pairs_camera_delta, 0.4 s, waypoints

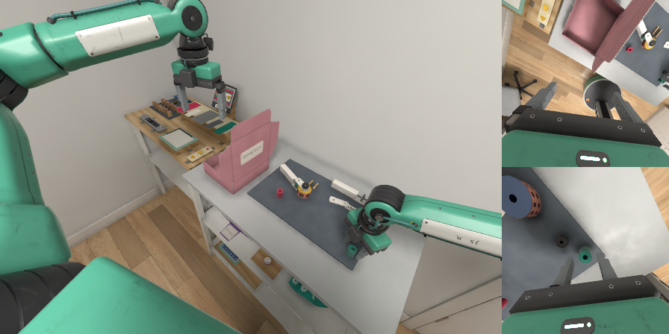R 311 241 608, 0 74 67, 28 64 -71, 46. L -131 -157 557, 0 74 67, 92 27 -30, 110. Base. Camera 638, 0 -74 -67

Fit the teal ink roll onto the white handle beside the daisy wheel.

R: position x=+0 y=+15 z=+14 | L: position x=+0 y=+0 z=+0 rotation rx=+0.1 ry=+0.0 rz=+0.0 | base forward=+0 left=+0 turn_left=+0.0
